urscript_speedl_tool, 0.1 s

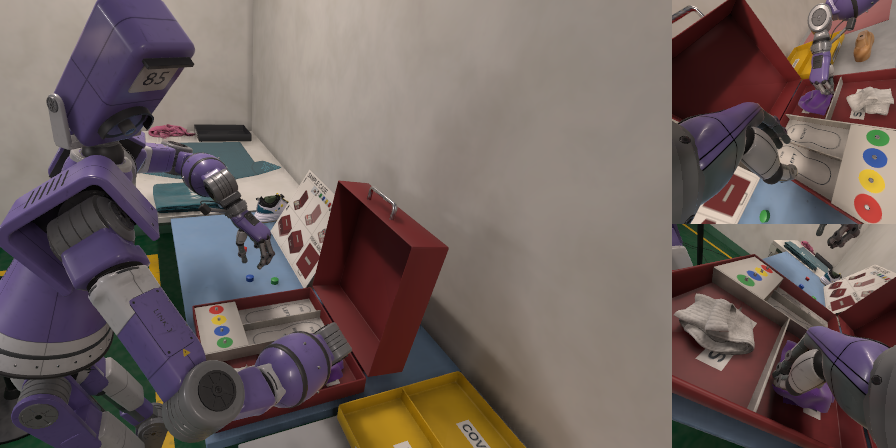R -3 779 735, -1 100 -1, -34 0 94, 0, tips 19 41 124, 24 49 125, 7 46 125, -10 43 55. L -166 612 977, 0 100 0, -96 0 29, 34, tips 15 -22 124, 24 -71 125, 7 -72 125, -10 -40 66. Base. Camera 806, 4 44 90, 99 -10 0

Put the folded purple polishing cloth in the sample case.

speedl(in_tool([-0.004, -0.004, -0.001, 0.00, 0.00, 0.00]), a=5) # right
rq_move(255) # right
set_thumb([-0.004, -0.027, 0.009]) # right
set_index([0.006, 0.021, 0.005]) # right
set_middle([-0.004, 0.026, 0.007]) # right
set_ring([0.000, 0.000, 0.000]) # right
speedl(in_tool([0.000, 0.000, 0.000, 0.00, 0.00, 0.00]), a=5) # left
rq_move(166) # left
set_thumb([0.000, 0.000, 0.000]) # left
set_index([0.000, 0.000, 0.000]) # left
set_middle([0.000, 0.000, 0.000]) # left
set_ring([0.000, 0.000, 0.000]) # left
set_base([0.000, 0.000, 0.00])
